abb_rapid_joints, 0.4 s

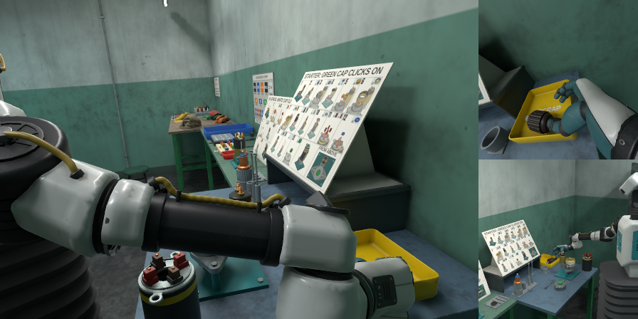R joints 7 63 49 136 -41 -13, 452 -629 60, 59 63 -50, 73 -68 0, 46, tips 15 16 124, 24 77 125, 6 77 126, -10 41 65, -22 40 58. Torso joints 346. Base. Camera 56 -832 361, 60 75 -25, 77 -64 -7
MoveAbsJ [6.6,63.0,49.4,135.7,-41.1,-13.4], vmax, fine, tool0;
g_MoveTo 46.0;
Set_thumb [14.9,16.4,124.1];
Set_index [24.3,77.5,125.3];
Set_middle [5.8,77.3,125.5];
Set_ring [-10.4,40.5,64.7];
Set_little [-21.9,39.8,57.7];
Set_torso [345.7];
Set_base [0.0,0.0,0.0];

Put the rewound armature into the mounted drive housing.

MoveAbsJ [2.1,70.5,55.2,134.1,-45.4,-12.9], vmax, fine, tool0;
Set_thumb [15.1,16.0,124.3];
Set_index [24.2,77.5,125.2];
Set_middle [5.7,77.1,124.9];
Set_ring [-10.4,40.5,65.5];
Set_little [-21.2,39.3,59.0];
Set_base [0.0,-0.1,0.0];
